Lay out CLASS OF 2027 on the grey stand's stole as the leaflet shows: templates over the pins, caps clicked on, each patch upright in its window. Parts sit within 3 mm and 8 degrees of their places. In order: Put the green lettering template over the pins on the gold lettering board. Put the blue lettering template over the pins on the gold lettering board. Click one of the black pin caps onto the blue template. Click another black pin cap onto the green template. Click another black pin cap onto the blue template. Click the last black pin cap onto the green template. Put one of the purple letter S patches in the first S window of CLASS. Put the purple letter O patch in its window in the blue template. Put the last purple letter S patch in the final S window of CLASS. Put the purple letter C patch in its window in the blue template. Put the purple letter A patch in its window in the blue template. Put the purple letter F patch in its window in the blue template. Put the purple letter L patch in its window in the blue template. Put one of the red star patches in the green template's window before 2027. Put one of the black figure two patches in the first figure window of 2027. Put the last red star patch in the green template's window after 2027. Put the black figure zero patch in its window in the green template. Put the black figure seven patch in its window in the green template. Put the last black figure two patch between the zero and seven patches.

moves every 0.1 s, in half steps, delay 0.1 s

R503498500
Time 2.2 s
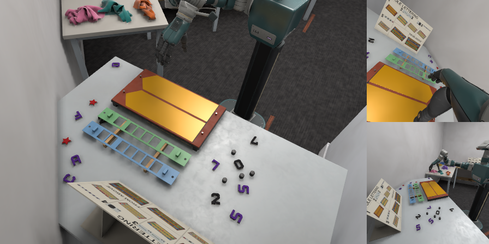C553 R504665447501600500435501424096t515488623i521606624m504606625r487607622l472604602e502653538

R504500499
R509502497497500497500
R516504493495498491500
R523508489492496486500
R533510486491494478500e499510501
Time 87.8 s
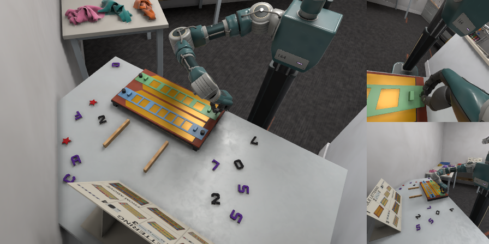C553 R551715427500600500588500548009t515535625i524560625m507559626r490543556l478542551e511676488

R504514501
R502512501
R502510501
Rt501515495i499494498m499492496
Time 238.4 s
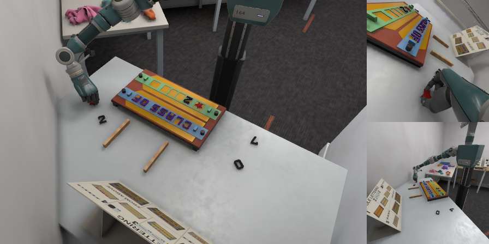C553 R414730445500600500572500430008t515530624i516563625m507544566r490541558l479540553e454644500

R506498502e511526496
Rt502512497m500501498r500501499l500501499e512524495
Re512524492
Re513524490
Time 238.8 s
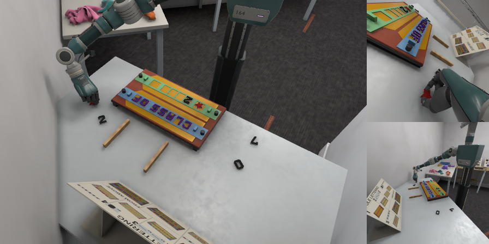C553 R414730444500600500572500430008t515531624i516563625m507545563r490542557l478541551e456649501

Rr500501499e515524489
Re513524487
Re514522486
hold
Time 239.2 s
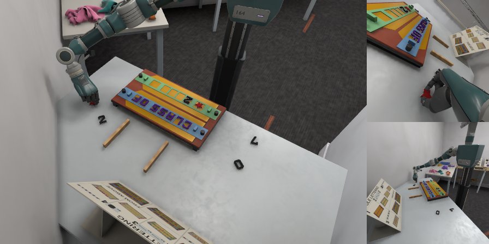C553 R414730445500600500572500430008t515531624i516563626m507545563r490542556l478541551e458653500

hold
Re503506490
hold
hold
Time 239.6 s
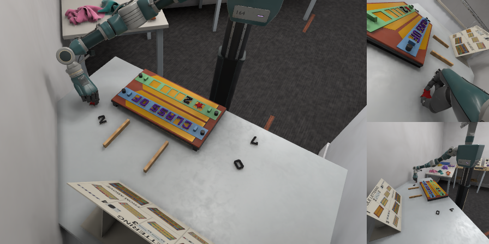C553 R414730444500600500572500430008t515531624i516563625m507545563r490542556l478541551e459656500

hold
R503488503
R506476502
R506466502
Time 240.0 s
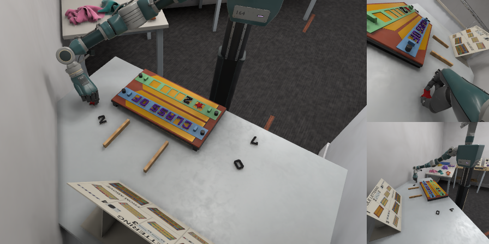C553 R414728444500600500572500430008t515531624i516563626m507545563r490542556l478541551e459655501

R505458504
R507436504
R513416506500498500500
R537414515501496498500
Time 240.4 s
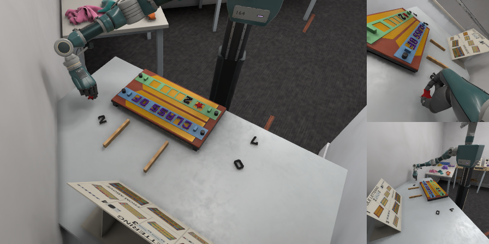C553 R415715445499600500572501431008t515531624i516563626m507545563r490542556l478541551e457651509

R562426525503494497500
R586454534504492495500
R598480539502492494500
R602496540502492494500
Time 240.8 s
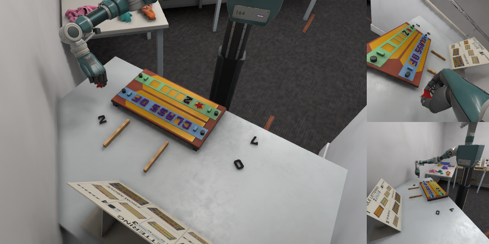C553 R431704451501600503576501435008t515531624i516563626m507545563r490542556l478541551e459648526

R602500540504492495500
R602500540503492497500
R600500539503492497500
R600500539504492495500
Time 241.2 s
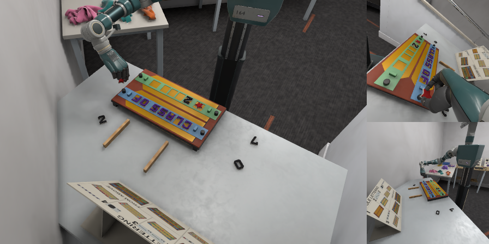C553 R453704459503600505579501439008t515531624i516563625m507545563r490542556l478541551e468653540

R600502539504492495500e537506549
R600504539505492497500
R599510537504494498500
R585530532503494497500
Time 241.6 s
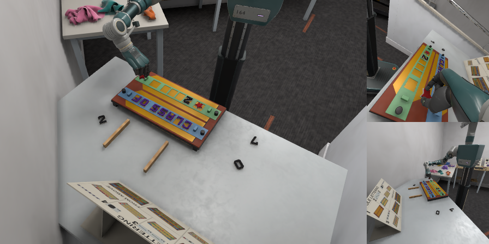C553 R471705466504600508582501443008t515531624i516563625m507545563r490542556l478541551e474654548

R568548525
R538550513
R515540504
R501522498
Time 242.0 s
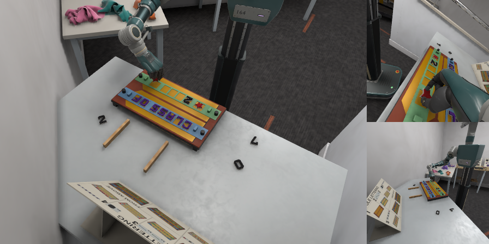C553 R483715471505600508583500445008t515531624i516563625m507545563r490542556l478541551e482657553

hold
R501500498
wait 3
R501500498
R500500497
hold
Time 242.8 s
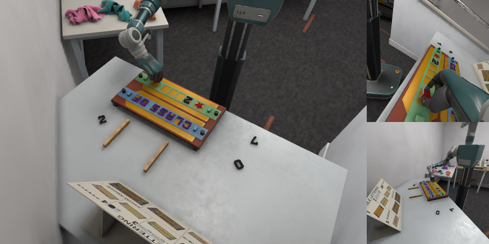C553 R483716471505599508583500445008t515531624i516563625m507545563r490542556l478541551e482657553

R501500498
hold
hold
R500506500500496500500
R500514500500494500500
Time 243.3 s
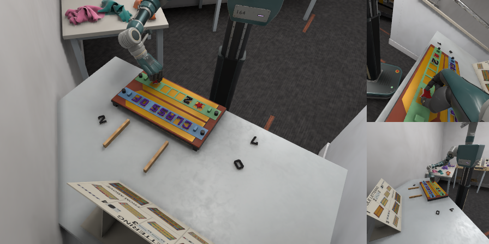C553 R482717471505600508584500446008t515531624i516563625m507545563r490542556l478541551e482658552

R500516500
R502514501
R503508500
hold
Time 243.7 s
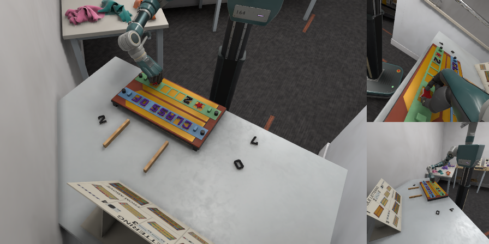C553 R482719471505599509585500447008t515531624i516563625m507545563r490542556l478541551e482658552

Rt502512496i501489497
hold
hold
R501500498
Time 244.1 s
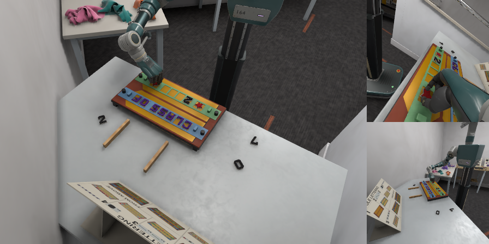C553 R482720471505600509585500447008t516531624i515563626m507545563r490542556l478541551e482658552

R500500497
hold
R501498498
hold
